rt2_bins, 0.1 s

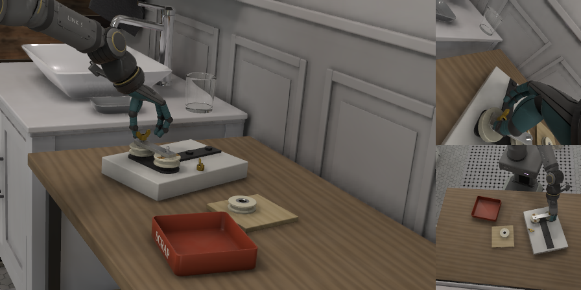R 480 361 946, 0 0 -100, 94 34 0, 38, tips 12 14 104, 20 65 105, 5 65 105. Base. Camera 318 -1103 1390, 20 93 -30, 98 -19 8

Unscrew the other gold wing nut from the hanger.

0 131 126 128 128 128 127 134 128 128 128 128 128 128 128 128 128 128 128 128
